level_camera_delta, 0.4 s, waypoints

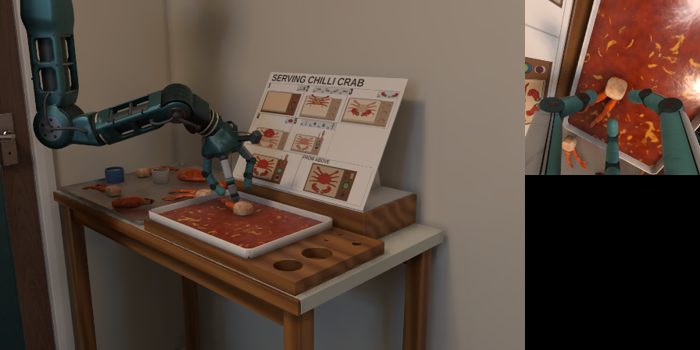R -71 341 1215, 22 97 13, -80 26 -55, 53, tips 0 -35 152, 30 18 152, -30 17 152. Base. Camera 434, 0 25 97, 100 2 0

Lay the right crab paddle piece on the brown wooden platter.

R500490504494492498511t500494500i505503500m494503501 B500500500
